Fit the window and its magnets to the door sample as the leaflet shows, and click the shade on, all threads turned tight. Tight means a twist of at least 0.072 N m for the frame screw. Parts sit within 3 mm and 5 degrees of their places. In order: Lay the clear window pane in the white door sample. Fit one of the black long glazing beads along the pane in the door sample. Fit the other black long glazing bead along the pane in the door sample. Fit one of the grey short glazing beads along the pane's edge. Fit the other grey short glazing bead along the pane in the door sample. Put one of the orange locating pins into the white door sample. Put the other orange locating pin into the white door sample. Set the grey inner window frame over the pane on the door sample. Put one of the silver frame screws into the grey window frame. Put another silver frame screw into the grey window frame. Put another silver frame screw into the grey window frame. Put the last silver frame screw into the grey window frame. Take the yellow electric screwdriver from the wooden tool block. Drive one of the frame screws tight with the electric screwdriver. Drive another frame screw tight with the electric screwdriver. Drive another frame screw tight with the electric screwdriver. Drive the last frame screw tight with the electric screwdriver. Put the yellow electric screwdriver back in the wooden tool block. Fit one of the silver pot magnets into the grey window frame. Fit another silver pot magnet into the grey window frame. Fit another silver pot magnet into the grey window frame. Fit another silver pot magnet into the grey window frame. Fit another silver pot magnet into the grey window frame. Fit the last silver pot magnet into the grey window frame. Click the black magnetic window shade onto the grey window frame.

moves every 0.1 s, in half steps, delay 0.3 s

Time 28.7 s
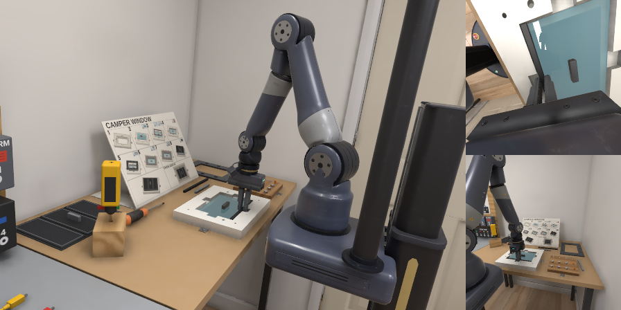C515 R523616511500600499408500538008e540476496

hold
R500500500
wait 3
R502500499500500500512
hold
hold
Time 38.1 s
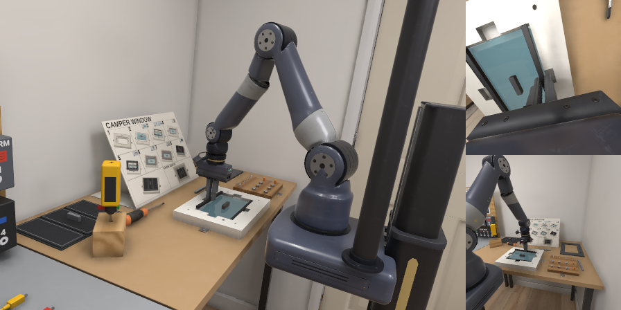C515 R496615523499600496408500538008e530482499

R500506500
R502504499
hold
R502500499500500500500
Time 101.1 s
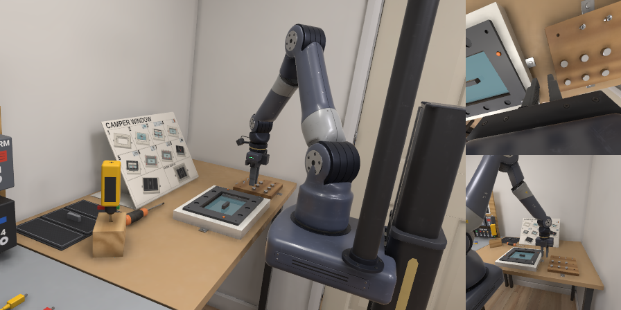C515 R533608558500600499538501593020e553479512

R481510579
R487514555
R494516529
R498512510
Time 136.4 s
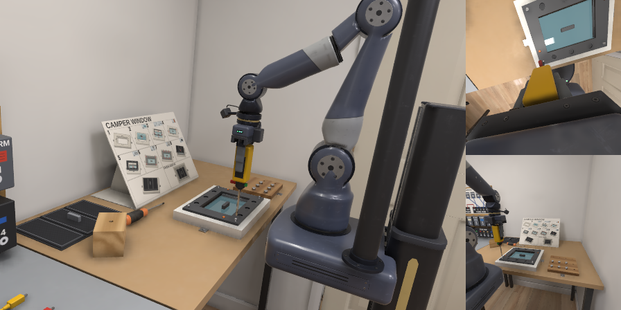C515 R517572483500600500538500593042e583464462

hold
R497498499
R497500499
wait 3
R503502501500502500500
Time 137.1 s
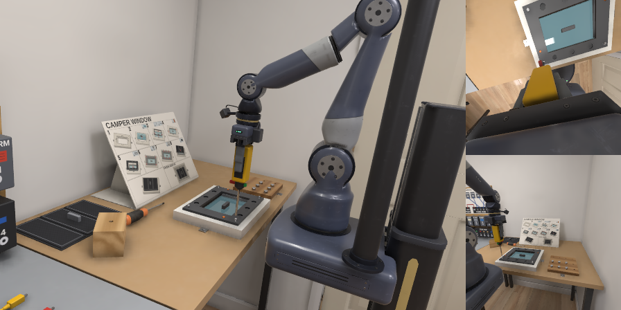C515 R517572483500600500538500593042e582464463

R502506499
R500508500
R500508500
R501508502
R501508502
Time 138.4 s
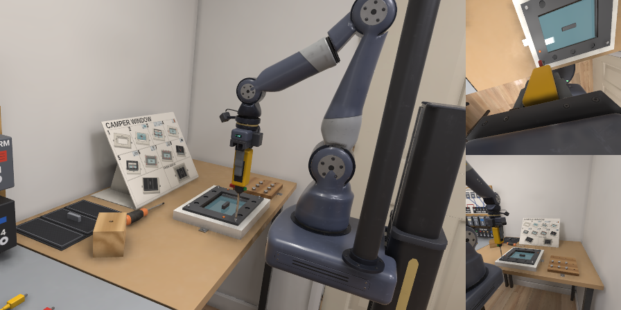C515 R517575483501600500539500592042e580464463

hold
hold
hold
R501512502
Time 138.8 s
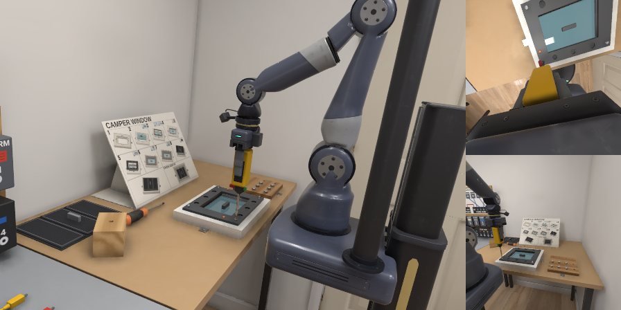C515 R517575483501600500539500592042e580464464

hold
hold
hold
hold
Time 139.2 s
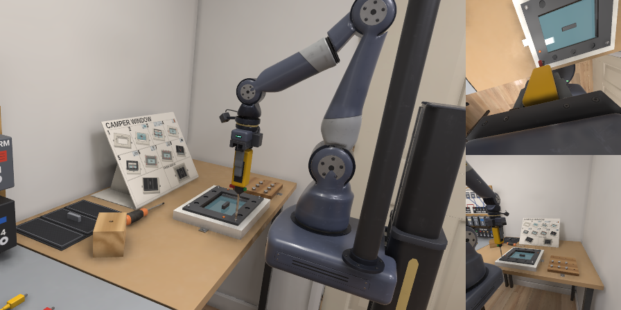C515 R517575483501600500538500592042e580464464

hold
hold
hold
hold
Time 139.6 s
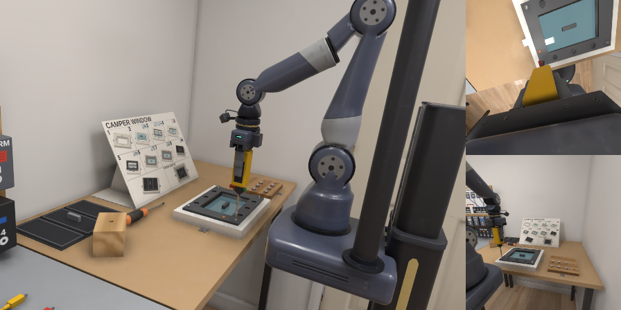C515 R517576483501600500539500592042e579464464

hold
hold
hold
hold
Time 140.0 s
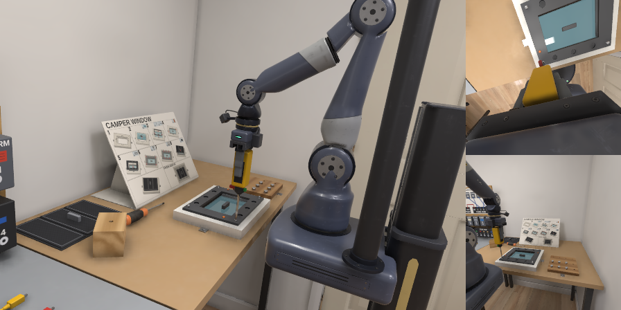C515 R517576483501600500538500592042e579464464

hold
hold
hold
hold
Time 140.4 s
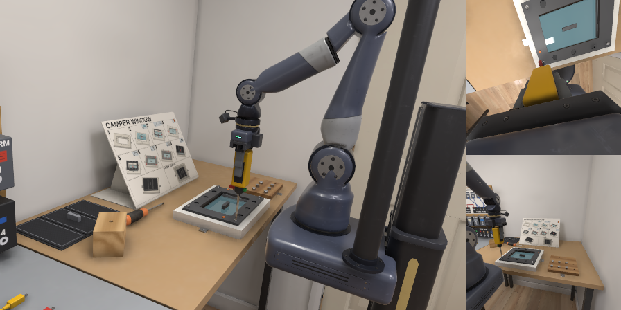C515 R517576483501600500537500593042e579464464

hold
hold
hold
R500504500499500503500
R500498500499496503500
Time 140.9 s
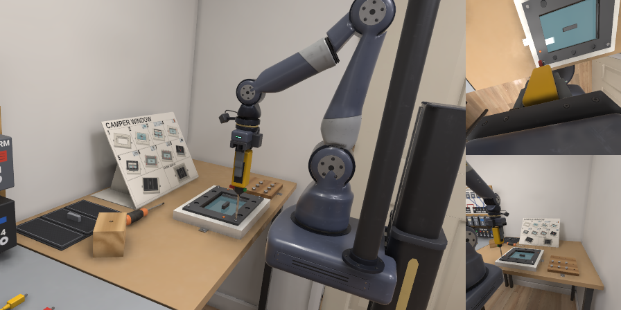C515 R517576483501600500537500593042e579464464

R500486500
R501474502
R502466504500500500500
R503472510
R511482530
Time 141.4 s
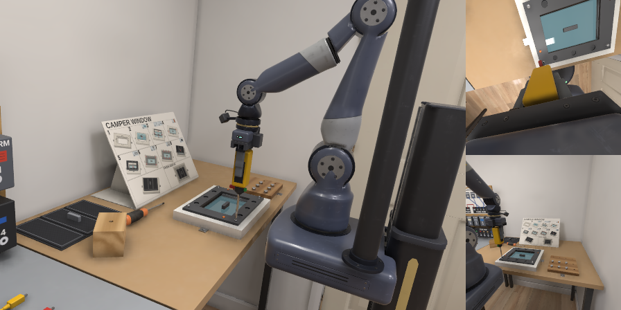C515 R517575483500600500535500594042e581464463

R522492554500502500500
R531496576
R538498591500502500500
R541498600
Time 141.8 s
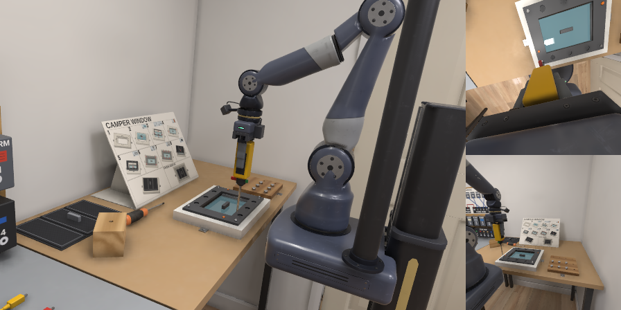C515 R518570486500600500535500594042e584465461

R541498602502502499500
R543500601
R542500600502502499500
R538502595
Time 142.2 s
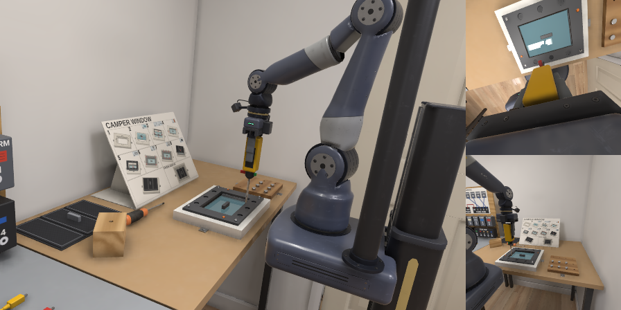C515 R526569504499600498536502593042e580464460

R534506583502502499500
R524512557
R514514533
R505508515
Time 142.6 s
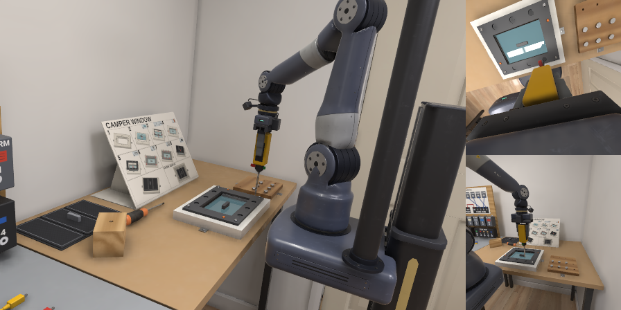C515 R535570526499600498538502593042e573464467

hold
hold
hold
hold
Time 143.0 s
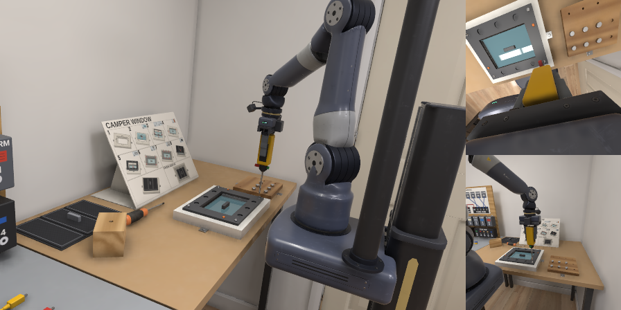C515 R538572534499600499538501592042e570464473

R502502499499500498500
R502506499
R500510500
R500510500
R500508500
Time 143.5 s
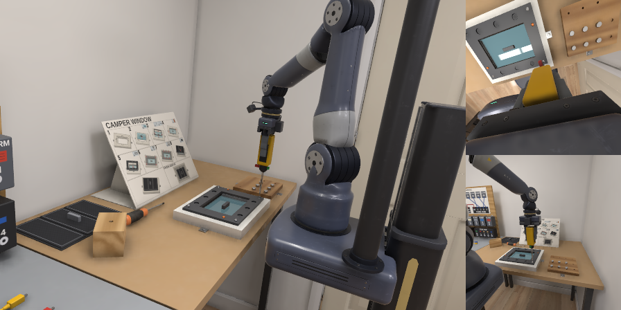C515 R538573534500600499538501592042e569464474

R500506500502500499500
R500508500
R500510500
R501512502
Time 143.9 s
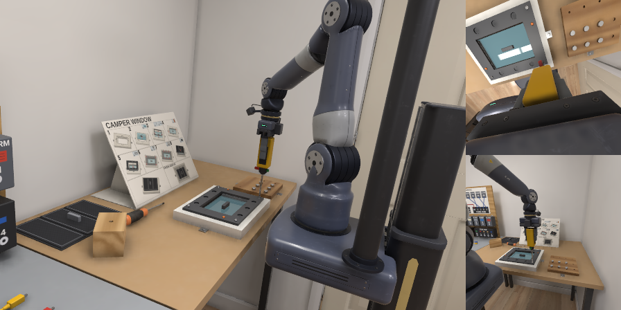C515 R538575534500600499538501592042e569465475

hold
hold
hold
R502512499
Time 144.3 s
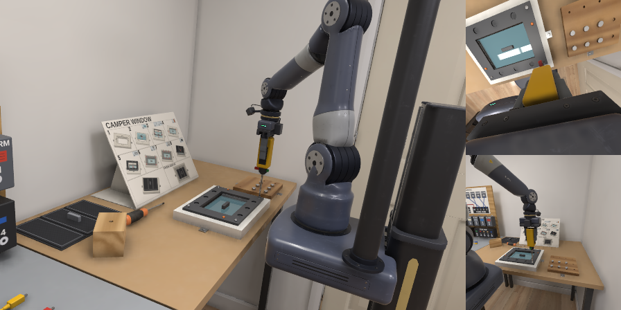C515 R538575534500600499538501592042e569465475

hold
R500512500
hold
R501512502
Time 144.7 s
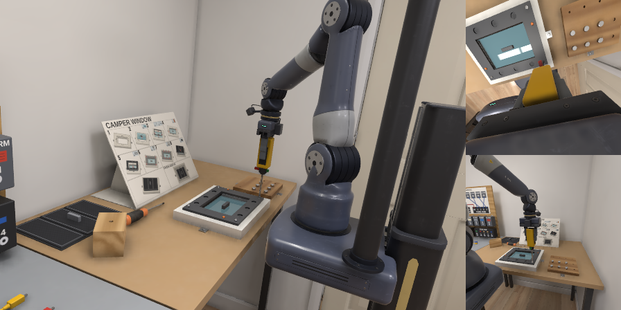C515 R538575534500600499538501592042e569465475

hold
hold
R502512499
hold
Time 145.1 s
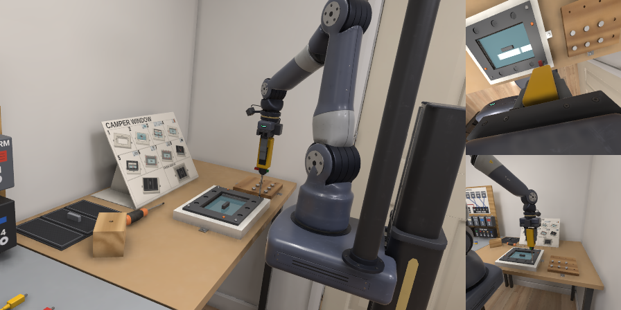C515 R538575534500600499538501592042e568465476

R500512500
hold
hold
hold
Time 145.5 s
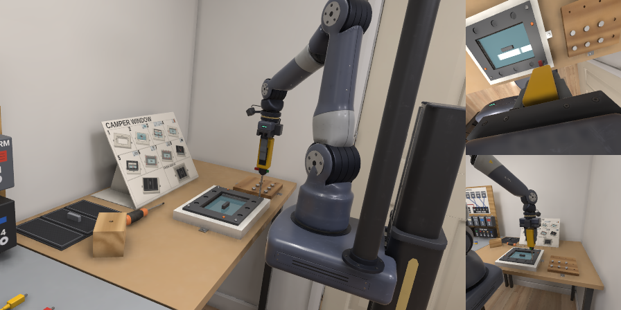C515 R538575534500600499538501592042e568465476

hold
hold
hold
hold
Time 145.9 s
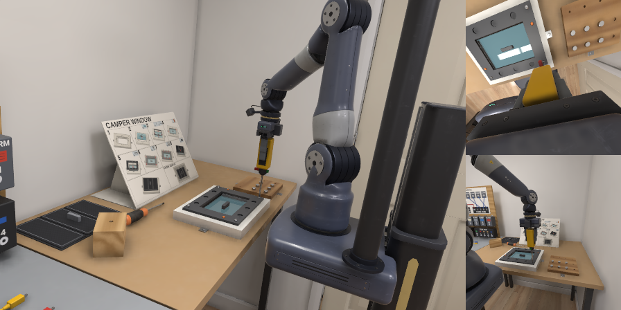C515 R538576534500600499538501592042e568465476

R501508502500502500500
hold
hold
R502508499
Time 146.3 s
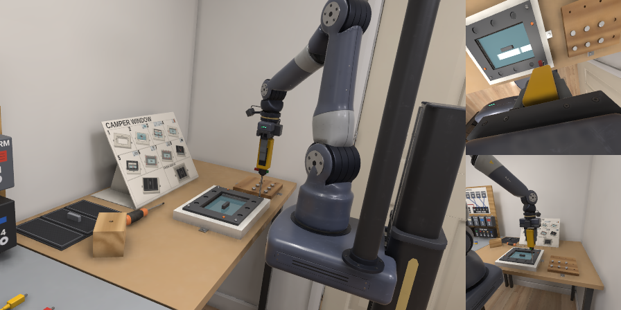C515 R538576534500600499538501593042e568465476

hold
hold
hold
hold
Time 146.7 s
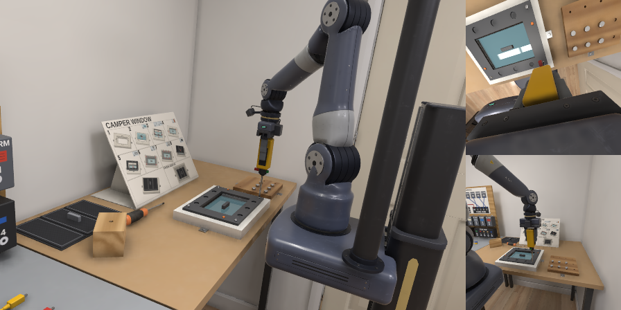C515 R538576534500600499537501593042e568465476

hold
R500504500500500500500
R500498500500494500500
R500486500
R500474500
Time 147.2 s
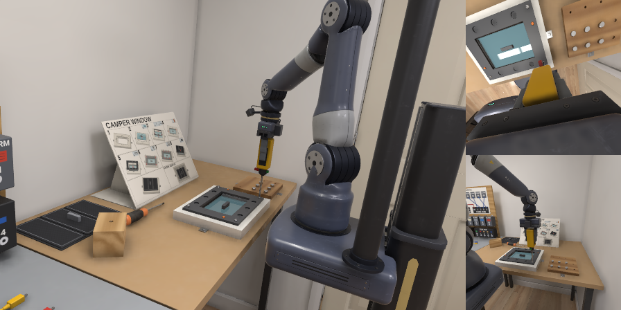C515 R538576534500600499537501593042e568465476

R500468500
R495472503
R476480510
R455488518
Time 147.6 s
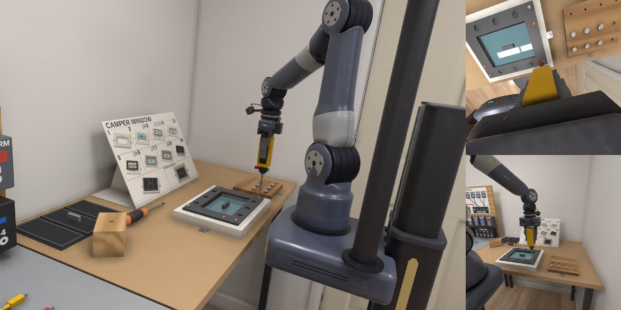C515 R538573534500600499534501594042e569465474

R432496529500502500500
R415498535500504500500
R406498540500504500500
R403498539
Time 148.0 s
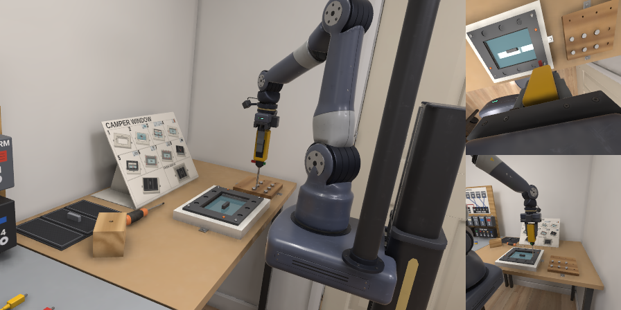C515 R533569536500600499535501594042e568465475

R412504534501502502500
R424508531501504502500
R448512521
R472512511
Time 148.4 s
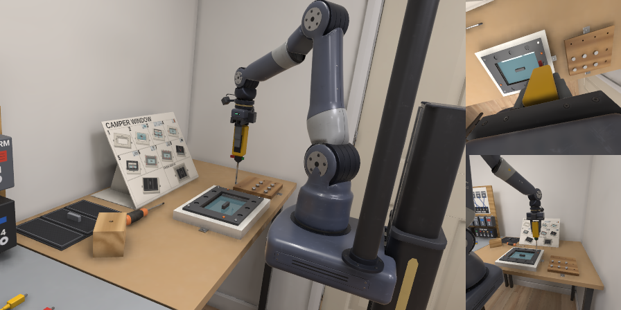C515 R513569545501600499537501593042e557468487

R491506504
hold
hold
hold
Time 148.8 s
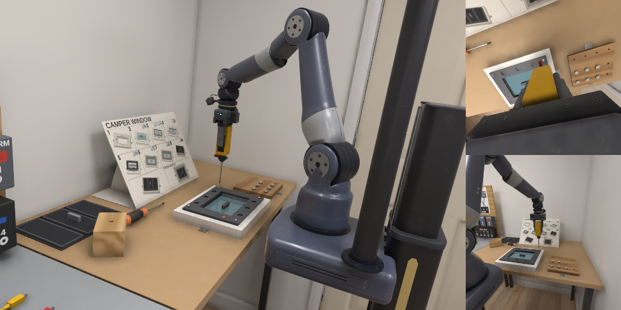C515 R501572550501600499539501592042e549472494

hold
hold
R504498498
hold
R504496498
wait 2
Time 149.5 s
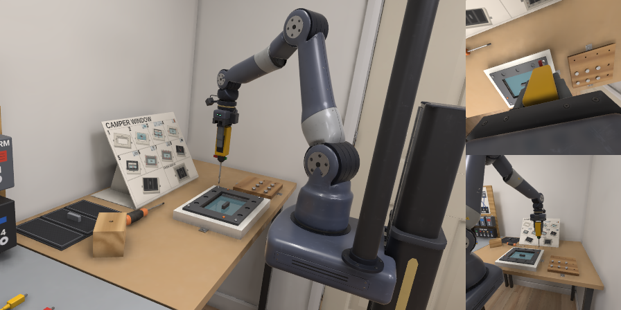C515 R501572550501600499539501592042e549472494

R502502499
R502506499
R502508499
R502510499
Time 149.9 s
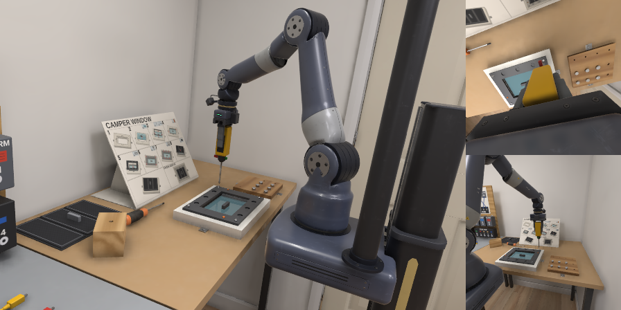C515 R501572550501600499539501592042e549472494

R502508499
R502506499
R502506499
R502508499
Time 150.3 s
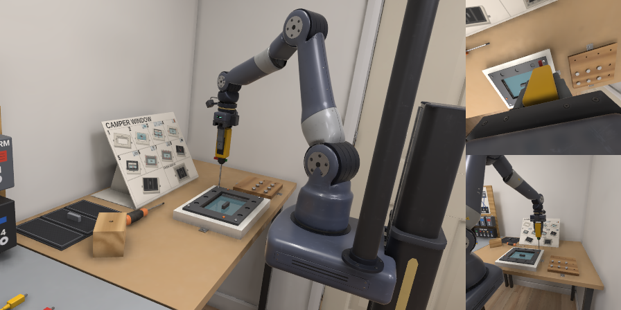C515 R501574550501600499539501592042e548473495

R502510499
hold
hold
hold
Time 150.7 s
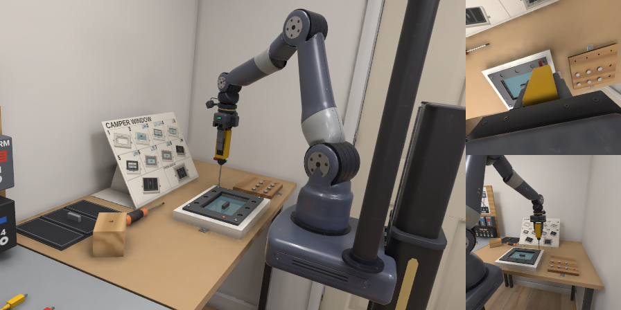C515 R501575550500600500539500592042e548473495

R504510498
hold
hold
R502512499
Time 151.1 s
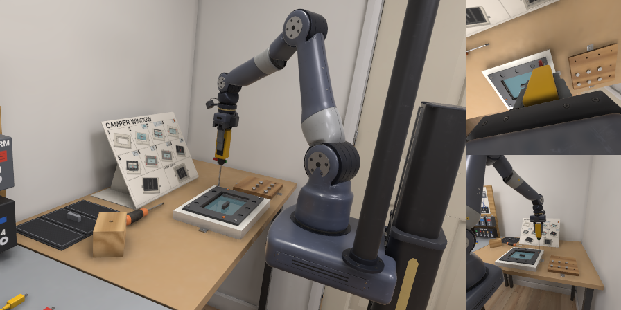C515 R501575550500600500538500592042e548473495

hold
hold
hold
hold
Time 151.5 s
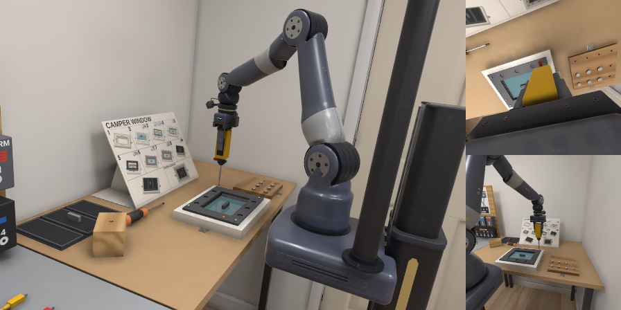C515 R501575550500600500539500592042e548473495

hold
hold
hold
hold
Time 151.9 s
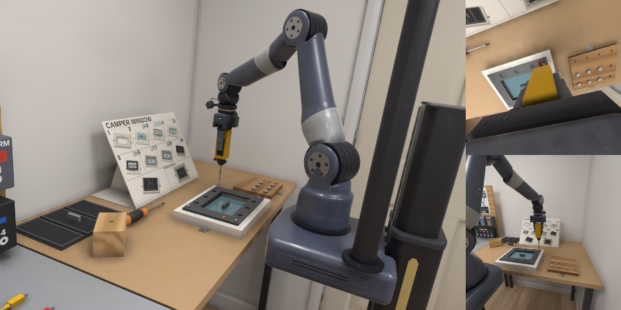C515 R501575550500600500538500592042e548473495

hold
R504510498
hold
hold
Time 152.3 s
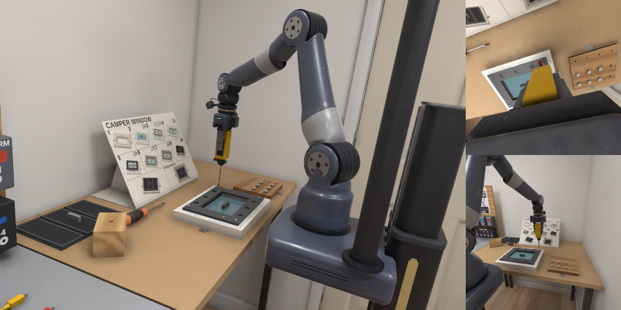C515 R501575550500600500538500592042e548473495

hold
hold
hold
hold
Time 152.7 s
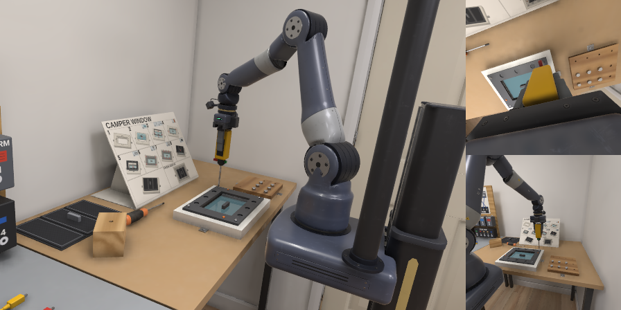C515 R501576550500600500538500592042e548473495

hold
hold
hold
hold
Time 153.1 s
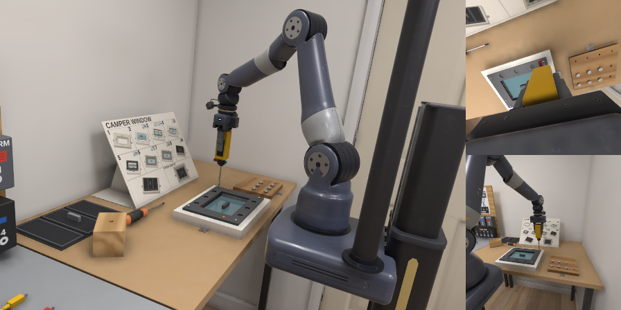C515 R501576550500600500538500592042e548473495

hold
hold
hold
hold
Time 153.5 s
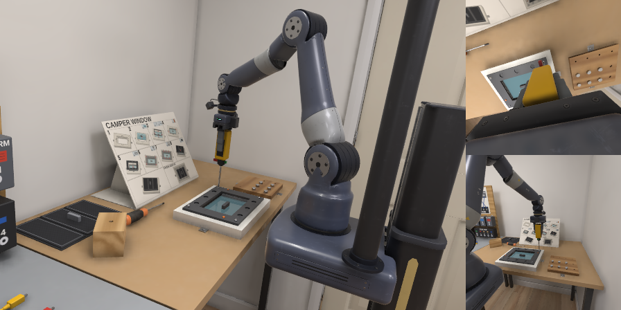C515 R501576550500600500538500593042e548473495

hold
hold
hold
hold
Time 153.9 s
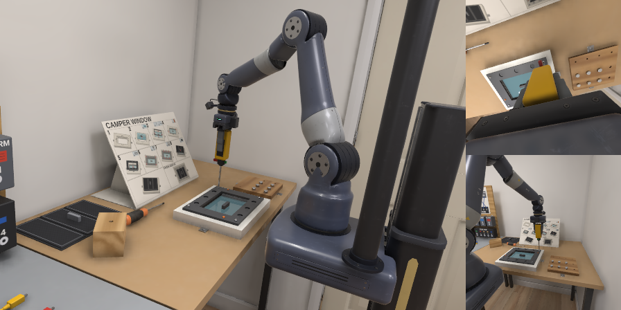C515 R501576550500600500537500593042e548473495

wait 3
R502502499499500498500
R502496499499496498500
R504484498
R504470498
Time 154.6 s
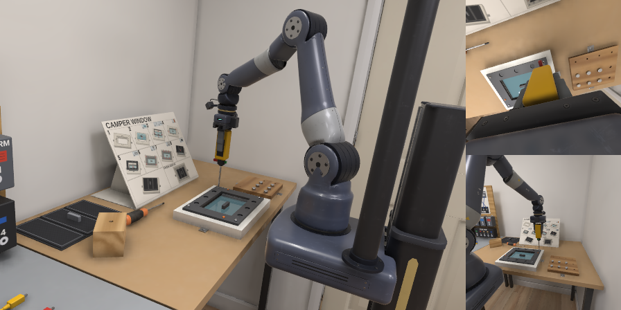C515 R501576550500600500537500593042e548473495

R503462496
R497470490
R488480470
R479488448
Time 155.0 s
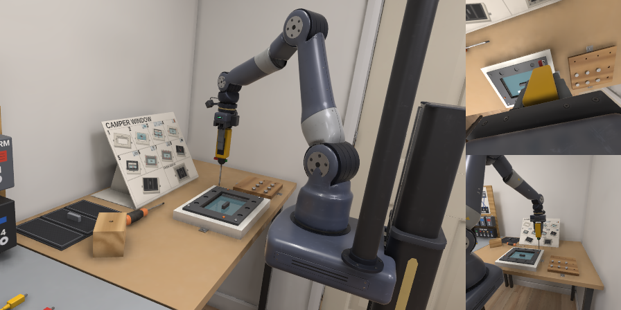C515 R501573550500600499535501594042e549472494

R469494424
R464496409501502502500
R460498401
R459496400498502501500
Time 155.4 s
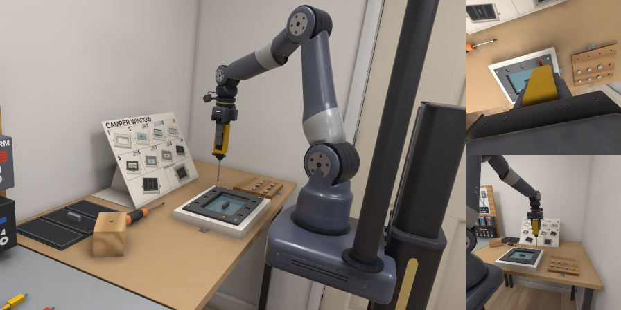C515 R499569543501600499535500594042e550471490

R460498401498502501500
R459500400
R463504407500502500500
R468506418
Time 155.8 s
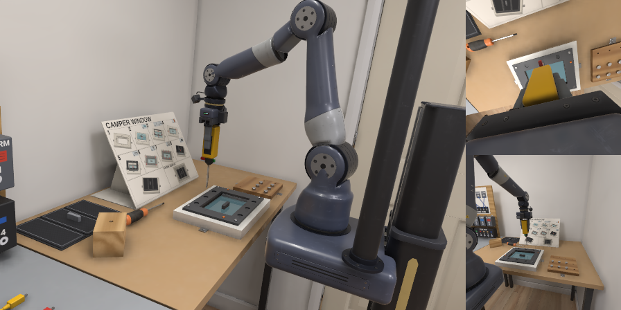C515 R490569523501600500536500593042e550468481

R480512445498502501500
R488514470
R495510489
hold
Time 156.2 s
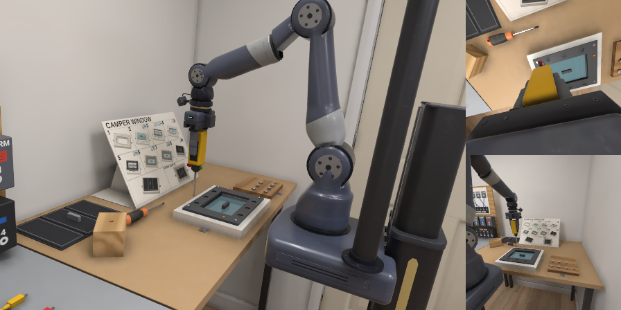C515 R481570501501600501538499593042e548468475

hold
hold
R503502501
R503506501
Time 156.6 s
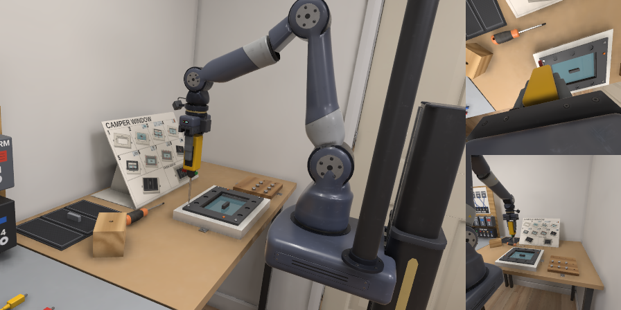C515 R480572498500600500538500592042e547468475

R503508501
R503508501
R500508500
R500508500
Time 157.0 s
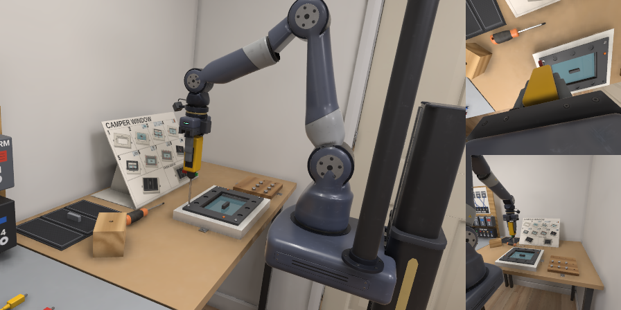C515 R480574498501600500538500592042e547469475

R502508499
R503510501
hold
R503512501
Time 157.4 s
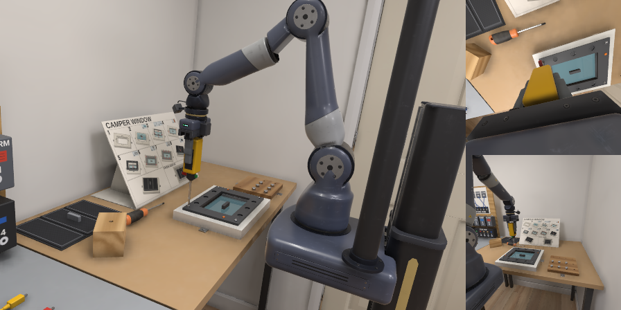C515 R480575499500600500538500592042e546469475

hold
R502512499
hold
hold
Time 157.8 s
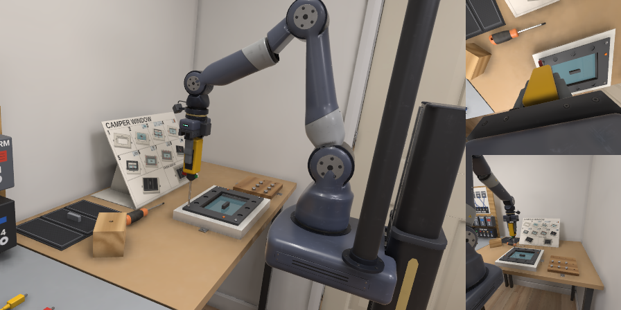C515 R480575499500600500538500592042e546469475

R503512501
hold
hold
R502512499
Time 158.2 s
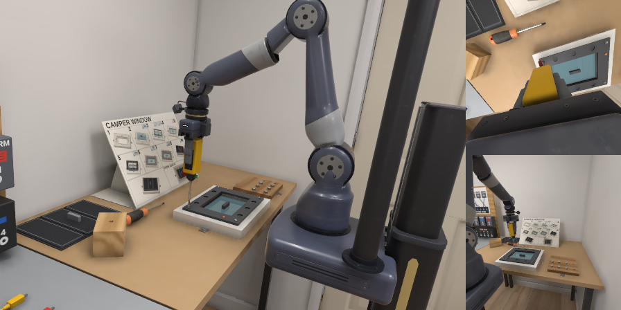C515 R480575499500600500538500592042e545469475

hold
hold
R503512501
hold
